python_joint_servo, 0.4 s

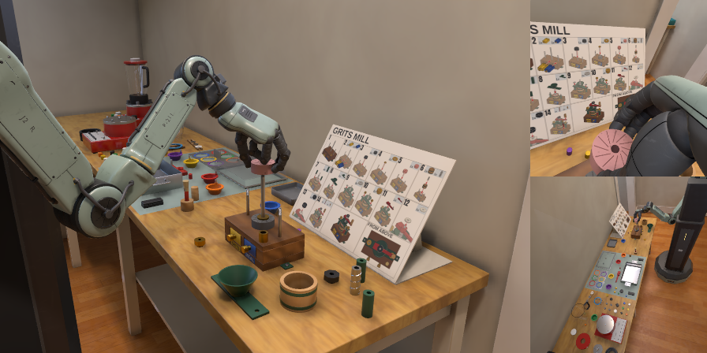R joints -110 21 113 -29 -101 62, -41 580 1013, -21 25 -94, 76 65 0, 48, tips 19 20 149, 30 87 150, 8 87 150, -13 52 67. Torso joints 662. Base. Camera 815 49 1327, -80 50 -33, 53 85 0
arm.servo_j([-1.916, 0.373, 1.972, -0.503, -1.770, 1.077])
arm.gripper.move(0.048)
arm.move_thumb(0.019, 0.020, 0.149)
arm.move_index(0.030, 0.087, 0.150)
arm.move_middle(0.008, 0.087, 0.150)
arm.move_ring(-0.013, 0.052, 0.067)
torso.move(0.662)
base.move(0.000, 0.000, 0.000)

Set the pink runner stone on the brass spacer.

arm.servo_j([-1.916, 0.363, 1.965, -0.502, -1.755, 1.085])
arm.gripper.move(0.034)
arm.move_thumb(0.020, 0.033, 0.147)
arm.move_index(0.030, 0.080, 0.149)
arm.move_middle(0.008, 0.081, 0.148)
